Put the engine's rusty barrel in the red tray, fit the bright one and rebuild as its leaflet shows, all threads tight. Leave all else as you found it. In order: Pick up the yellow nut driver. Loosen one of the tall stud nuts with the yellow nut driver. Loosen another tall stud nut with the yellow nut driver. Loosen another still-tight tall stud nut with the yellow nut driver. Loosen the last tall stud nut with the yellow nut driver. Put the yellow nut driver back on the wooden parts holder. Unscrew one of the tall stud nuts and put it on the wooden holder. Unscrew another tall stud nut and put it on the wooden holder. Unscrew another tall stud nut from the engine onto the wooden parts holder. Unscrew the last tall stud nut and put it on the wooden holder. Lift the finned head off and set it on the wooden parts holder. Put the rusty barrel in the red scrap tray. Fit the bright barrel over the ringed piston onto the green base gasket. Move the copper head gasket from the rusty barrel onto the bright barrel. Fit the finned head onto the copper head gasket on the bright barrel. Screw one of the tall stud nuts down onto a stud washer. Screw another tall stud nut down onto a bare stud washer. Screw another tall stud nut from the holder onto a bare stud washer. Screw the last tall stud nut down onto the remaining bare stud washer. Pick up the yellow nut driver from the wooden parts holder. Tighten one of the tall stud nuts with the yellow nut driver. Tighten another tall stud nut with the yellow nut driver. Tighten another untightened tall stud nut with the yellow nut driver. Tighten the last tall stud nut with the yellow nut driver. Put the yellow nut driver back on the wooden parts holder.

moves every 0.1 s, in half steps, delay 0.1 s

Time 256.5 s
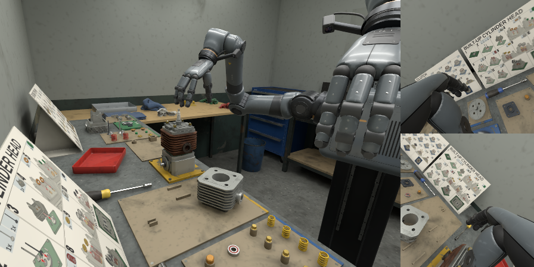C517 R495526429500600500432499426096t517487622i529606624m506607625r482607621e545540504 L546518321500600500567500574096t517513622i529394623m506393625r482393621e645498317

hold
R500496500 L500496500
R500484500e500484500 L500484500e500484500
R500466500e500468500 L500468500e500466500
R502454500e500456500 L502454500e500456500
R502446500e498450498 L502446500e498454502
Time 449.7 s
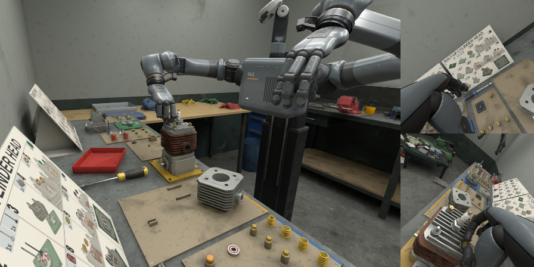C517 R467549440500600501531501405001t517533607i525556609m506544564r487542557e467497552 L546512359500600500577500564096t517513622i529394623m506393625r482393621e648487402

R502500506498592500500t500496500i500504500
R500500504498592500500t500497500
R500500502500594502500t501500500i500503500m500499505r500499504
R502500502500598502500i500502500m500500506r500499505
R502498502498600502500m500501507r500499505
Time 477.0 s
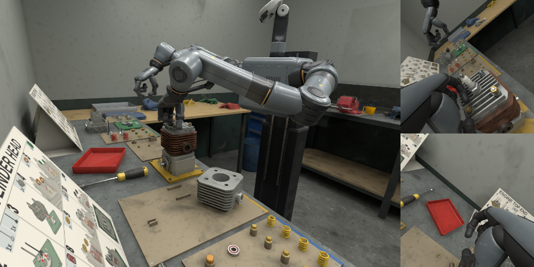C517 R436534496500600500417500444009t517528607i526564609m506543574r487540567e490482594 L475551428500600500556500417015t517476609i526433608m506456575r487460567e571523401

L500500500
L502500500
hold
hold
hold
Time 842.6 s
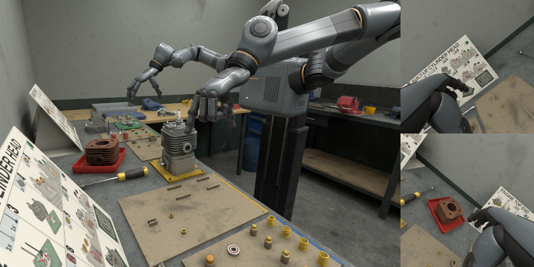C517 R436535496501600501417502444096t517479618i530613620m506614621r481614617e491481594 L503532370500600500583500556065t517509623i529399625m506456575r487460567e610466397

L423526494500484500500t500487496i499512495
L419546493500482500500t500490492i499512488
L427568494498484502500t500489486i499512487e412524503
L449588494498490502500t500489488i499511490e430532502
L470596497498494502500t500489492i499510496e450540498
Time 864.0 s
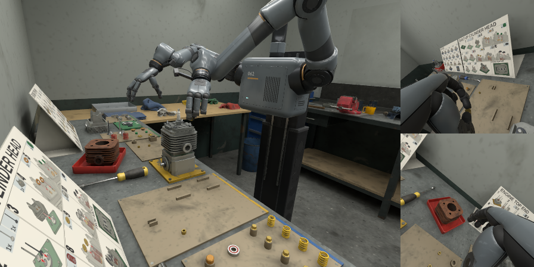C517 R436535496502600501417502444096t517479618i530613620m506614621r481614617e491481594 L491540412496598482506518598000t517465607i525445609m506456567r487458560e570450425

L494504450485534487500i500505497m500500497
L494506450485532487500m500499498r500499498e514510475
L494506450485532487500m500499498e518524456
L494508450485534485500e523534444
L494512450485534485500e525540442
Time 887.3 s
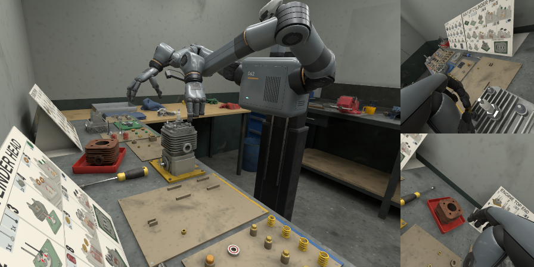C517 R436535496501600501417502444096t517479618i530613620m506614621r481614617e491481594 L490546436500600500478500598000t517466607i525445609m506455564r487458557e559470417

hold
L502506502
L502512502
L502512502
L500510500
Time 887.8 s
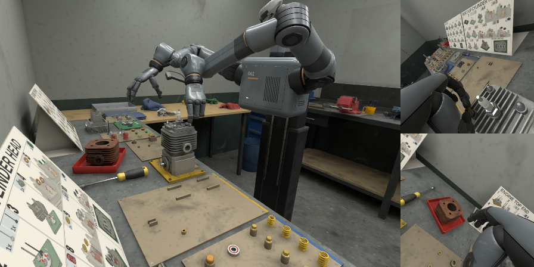C517 R436535496502600501417502444096t517479618i530613620m506614621r481614617e491481594 L490548437500600500478500598000t517466607i525445609m506455564r487458557e559471417

L500506500
hold
hold
L500500500
L500502500
L500504500
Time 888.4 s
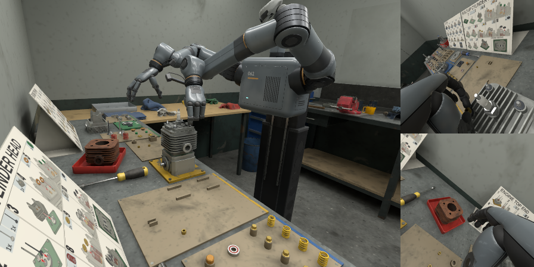C517 R436535496502600501417502444096t517479618i530613620m506614621r481614617e491481594 L490549436500600500478500598000t517466607i525444609m506455564r487458557e558471417

hold
L500502500
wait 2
L500502500500504500500
L500502500500514500500
L500502498500554500500
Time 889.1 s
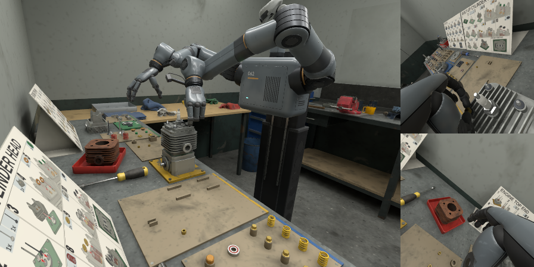C517 R436535496502600501417502444096t517479618i530613620m506614621r481614617e491481594 L490549436500600500481500598000t517466607i525444609m506455564r487458557e559471416

L498502496500594500500e558484455
L500500494502612500500
L500500494502616500500e585500441
L498502496500616500500
L498502496500608502500e582512453
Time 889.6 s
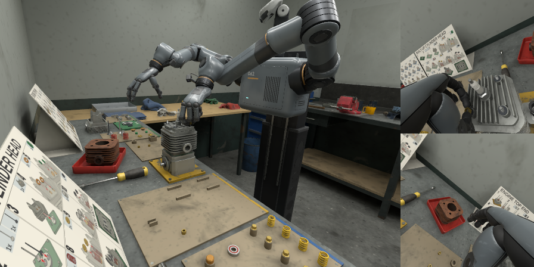C517 R436535496502600501417502444096t517479618i530613620m506614621r481614617e491481594 L490549436501600500565499576000t517466607i525444609m506455564r487458557e578470402

L500500496500568502500t500496498r500499499
L500500498
hold
hold
hold
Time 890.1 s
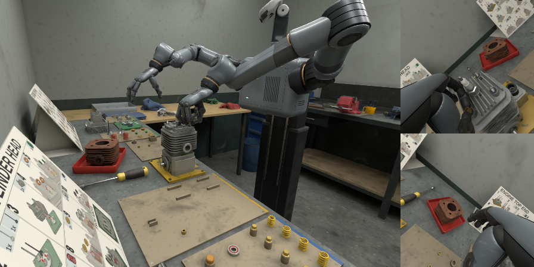C517 R436535496502600501417502444096t517479618i530613620m506614621r481614617e491481594 L489549436500600499590500543000t517465607i525444609m506455564r486457556e585471399

hold
hold
L502502496
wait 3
L502498500500496500500t500499500i500502499
L502496502500486500500t499500500i500500501
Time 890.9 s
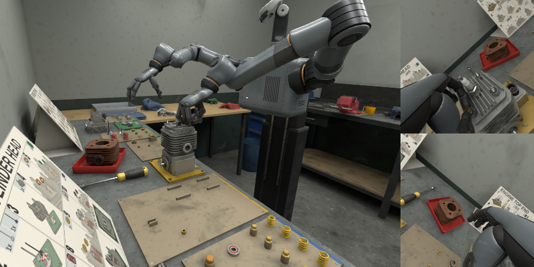C517 R436535496502600501417502444096t517479618i530613620m506614621r481614617e491481594 L489549435500600500590500544000t517465607i525444608m506455564r486457556e585471399

L504496502502448500500t500501500i500499500
L504498502502410500500t500502500i500499500e435486540
L502500504500392500500t500503500i500498499
L502498506498388498500t500503500i500497499e413494559
L502498506498386498500t500503500
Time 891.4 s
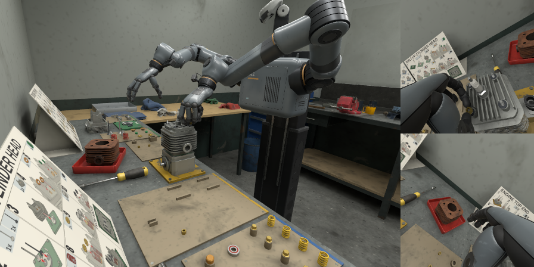C517 R436535496501600501417502444096t517479618i530613620m506614621r481614617e491481594 L490549436500600501542499591003t516468607i525442609m506455564r486457556e569469409

L500500506500386498500i500497500m500501503r500501503e423514561
L500502506500388498500t500501500m500500506r500502506e434502570
L500500506500396498500t501500501m500500506r500503507e445476587
L499498506500434498500i500499500m500500506r500501506e467474565
Lm500500505r500500504
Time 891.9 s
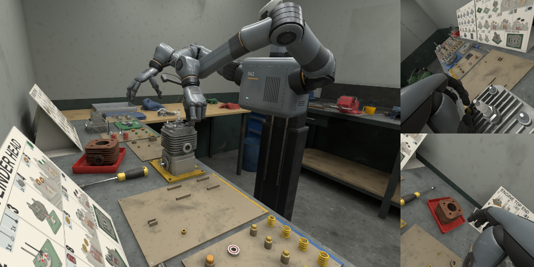C517 R436536496502600501417502444096t517479618i530613620m506614621r481614617e491481594 L490549437500600500447499585007t517470607i525438609m506456570r487460563e554467427

L502498500500496500500m500500504r500500503
hold
hold
Lt500497500i500502500m500500501e500494506
L500500500t500495500i500505500
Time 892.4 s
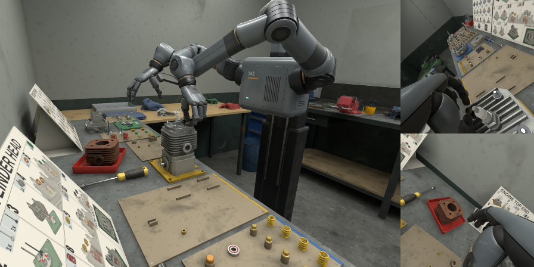C517 R436535496502600501417502444096t517479618i530613620m506614621r481614617e491481594 L490549437500600501443499582006t517470608i525438609m506456574r487460566e553466428

Le499488514
Lt500497500i500505500
Lt500502499i500505500
L500500498500502500500t500499499i500502499
Lt501495497i500504497m500500497r500499498
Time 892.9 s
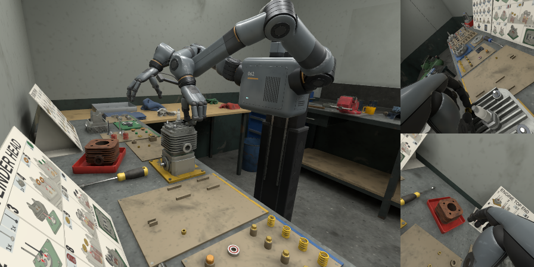C517 R436535496502600501417502444096t517479618i530613620m506614621r481614617e491481594 L490549437500600500443500582001t517468608i525444609m506456575r487460566e553465429

L500500500500502500500t502491496i500506496r500500497
L500500500500504500500t501495498i500502498m500500497r500500497
L500500500500512500500i500503499m500500497r500500497
L502500498500550500500m500500497r500500497e521478490
L502500496500590500500m500500497r500500497
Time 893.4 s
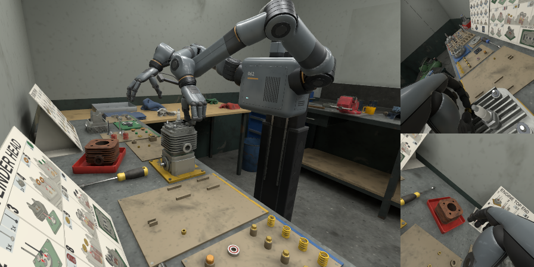C517 R436535496502600501417502444096t517479618i530613620m506614621r481614617e491481594 L490549437500600500447500585000t517466607i525444608m506456571r487460563e554464429

L502500496500608502500t501495499i500504498m500500497r500500497e558476447
L502500496500612502500t501494498i500505497m500500497
L500500496500612502500t501494498i500507496m500500497r500499498
L498500496500612500500t501494498m500500497r500499498e581500435
L498500496500614500500t501493497i499508495
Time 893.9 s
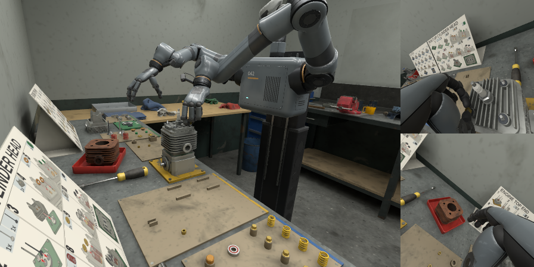C517 R436535496502600501417502444096t517479618i530613620m506614621r481614617e491481594 L490549436500600500548500587000t518465607i525444609m506456566r487459558e573459413

L500500498500606502500t501492496i499509494m500499498r500499499e578514445
L500500498502566502500
Lt501491497i499510494r500499499
hold
L502500500500500500500
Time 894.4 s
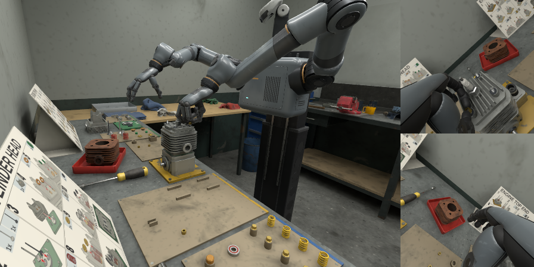C517 R436535496502600501417502444096t517479618i530613620m506614621r481614617e491481594 L489549436500600500590500543000t517464607i525444609m506455563r486458557e584461405

Lt501495498i500508495
Lt500498499i499506496
L502502500500498500500i499505497
L502502500500496500500t500499500i500502499
L502500500500486500500t501500500i500499500
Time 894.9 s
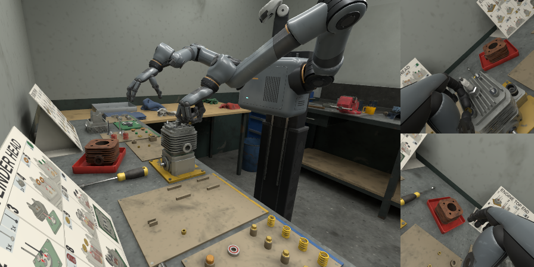C517 R436536496502600501417502444096t517479618i530613620m506614621r481614617e491481594 L489549436500600500590500543000t517464607i525444609m506455563r486457556e584461405

L504500500502448500500t500501500i500498500
L504500500500408500500t500502500i500498500e438486545
L502500502498390500500t499503500i500498500
L500500504498388500500t500504500i500496500e417496565
L500500506500388498500i500497500
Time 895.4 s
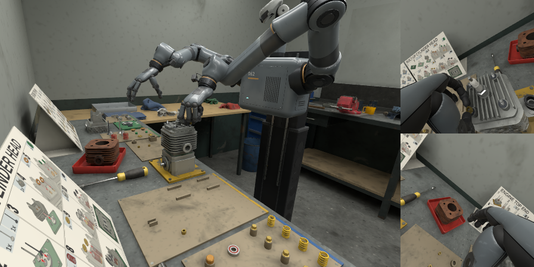C517 R436535496501600501417502444096t517479618i530613620m506614621r481614617e491481594 L490549436500600501542500591003t517467607i525440609m506455563r486457556e568459416

L500498504500386498500e427518560
L500500504500386498500i500499500m500501504r500501504
L498498504500394498500m500502507r500501505
L498498504500434498500m500502507r500501505
Lm500500506r500501505
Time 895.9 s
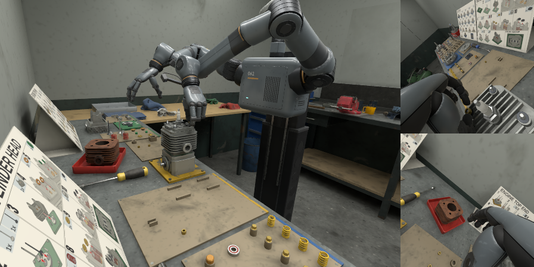C517 R436535496502600501417502444096t517479618i530613620m506614621r481614617e491481594 L490549437500600501446499584006t517470607i525437609m506456569r487458560e554466428

L502500500m500499505r500501505
L502500500500500500500r500501504
Lt500498500i500503499m500500502
Lt500496500i500506499r500500501
hold
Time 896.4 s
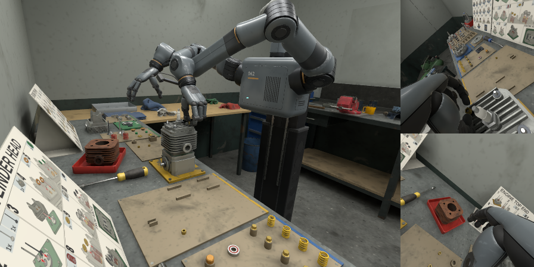C517 R436535496501600501417502444096t517479618i530613620m506614621r481614617e491481594 L490549437500600500443500582005t517469607i525439609m506456575r487460566e553466428

Lt500497500i500505500
Lt500502500i500500501
Lt501499499i500503498m500500499r500500499
Lt501495497i500506496m500500497r500500497
L500500500500502500500t501491496i499508495
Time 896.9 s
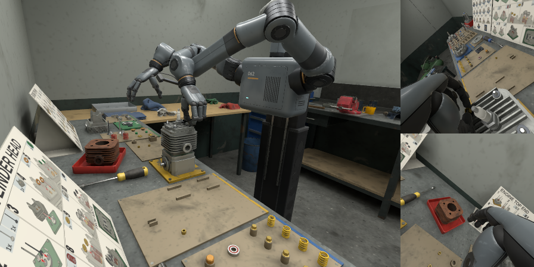C517 R436535496502600501417502444096t517479618i530613620m506614621r481614617e491481594 L490549437500600500443500582001t518467607i525443608m506456574r487460566e553466428

Lm500500497r500500497
L500500500500504500500t501491497i499509496m500500497r500500497
L502500500500512500500t501493498i499507497m500500497r500500497
L502500498500550500500t502496499i500505498m500500497r500500497e523478488
L502500496500590500500t502498499i500503498m500500497r500500497
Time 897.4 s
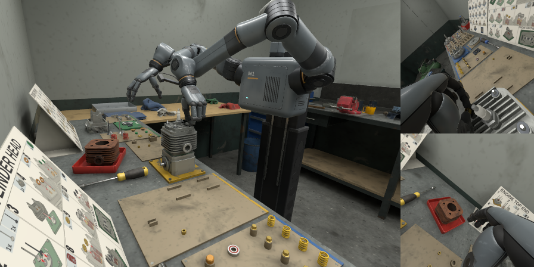C517 R436536496502600501417502444096t517479618i530613620m506614621r481614617e491481594 L490549437500600500459500591000t516465607i525444608m506456569r487460560e555464427

L502500496500608502500t502497499i500504498m500500497
L502500496500612502500t502495498i500505497m500500497r500499498e568474448
L500500496500612502500t502494498i500506497m500500497
L500500498500612500500t502493497i500507496m500499498r500499499
L498500498500612500500t501492497i499508496m500499498r500499499e583508439
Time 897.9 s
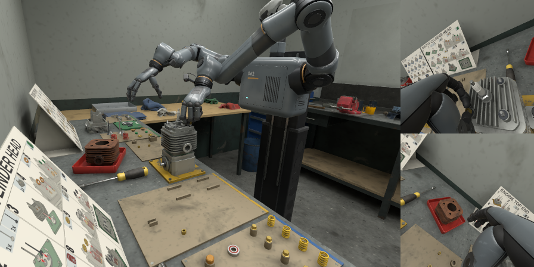C517 R436535496502600501417502444096t517479618i530613620m506614621r481614617e491481594 L490549436500600500549500587000t517465607i525444609m506456565r487459558e569459416

L500502498500606502500i499509495r500499499
L502502498500566502500t502491497i499510495r500499499
L502502498
L502502498502502500500i499511494
hold
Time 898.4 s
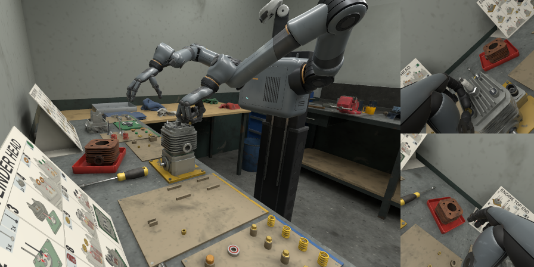C517 R436535496502600501417502444096t517479618i530613620m506614621r481614617e491481594 L489549436500600500590500543000t517464607i525444610m506455563r486457556e584462405

hold
L502504498500496500500t502494497i500508495
L502504498500484500500t501498499i500503498
L504504500500446500500t500501500i500499500e462486527
L504502500502408498500t500502500i500499500
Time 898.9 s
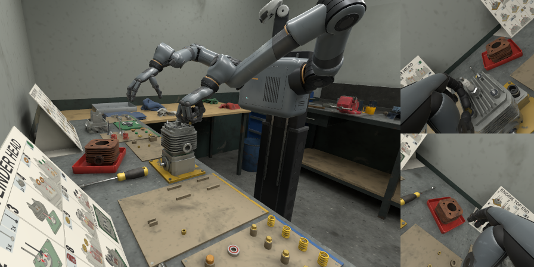C517 R436535496501600501417502444096t517479618i530613620m506614621r481614617e491481594 L490549436500600500581500558000t517464607i525443610m506455563r486457556e581460407

L502502502500390498500t500503500i500498500e419488561
L502500504498386500500t500503500i500498500
L502498504498384500500t500505501i500494500m500500502r500501502e421508565
L500500504500384498500t500505501i500496500m500501506r500501505
L498500504500386498500t500502500i500498499m500500506r500502506
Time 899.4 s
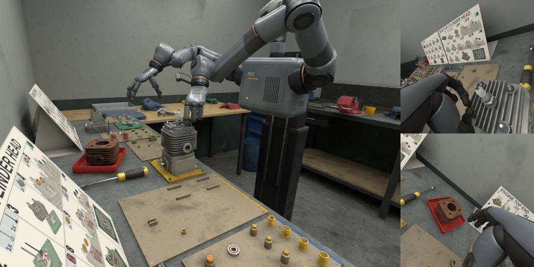C517 R436535496501600501417502444096t517479618i530613620m506614621r481614617e491481594 L490549436499600501490499600007t517470607i525438610m506456565r487458559e561461422

L500500506500394498500t501500500m500500506r500502506e444532545
L500498504500432498500m500500506r500501505
hold
Lr500500502
Lm500500501
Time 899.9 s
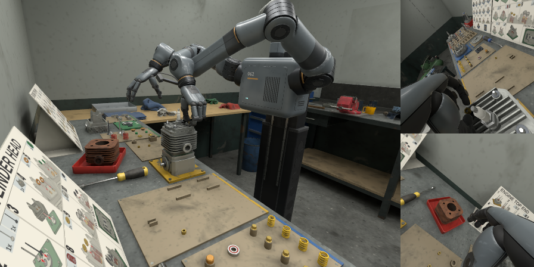C517 R436535496502600501417502444096t517479618i530613620m506614621r481614617e491481594 L490549437500600501443499582007t517470607i525438609m506456574r487460566e554466428

Lt500498500i500502500m500500501r500500501
Lt500496500i500505500
L500502500t500496500
Lt500497500i500505500
Lt500502500i500505500
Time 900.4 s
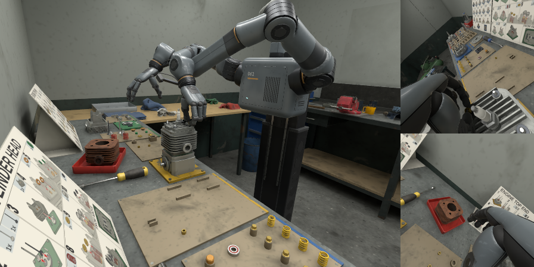C517 R436535496502600501417502444096t517479618i530613620m506614621r481614617e491481594 L490549437500600500443500582001t517467607i525442609m506456575r487460567e553466428

Lt500500499i500501499
Lt501496498i500504497m500500498r500500498
L500500502500502500500t501493497i500504496m500500497r500500497
Lt501495498i500503498m500500497
L500498500500504500500t501495499i500505498m500500497r500500497
